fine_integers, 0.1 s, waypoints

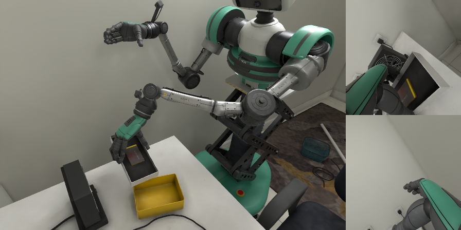R 582 -161 427, 59 79 -16, 80 -53 28, 96, tips 15 -12 123, 21 106 124, 4 106 125, -13 107 122, -28 104 102. L 686 55 116, 3 26 -96, -100 7 -1, 96, tips 15 12 123, 21 -104 125, 4 -96 125, -13 -96 122, -27 -92 108. Camera 862 578 667, -44 -67 -59, -84 54 1
58244,-16120,42657,-17414,-12193,-17095,9600,1492,-1201,12307,2112,10562,12425,393,10631,12533,-1256,10666,12164,-2813,10435,10223,68634,5545,11623,-19948,21468,2593,9600,1515,1151,12321,2054,-10441,12464,359,-9591,12545,-1271,-9588,12166,-2670,-9166,10822

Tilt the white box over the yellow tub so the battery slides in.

58223,-16151,42672,-17404,-12201,-17100,9600,1492,-1200,12307,2112,10562,12425,393,10631,12533,-1256,10666,12164,-2813,10435,10223,68949,5635,11870,-20683,20951,2665,8129,1488,-505,12706,2017,-9703,12681,402,-8893,12537,-1244,-9493,12246,-2739,-9448,10689
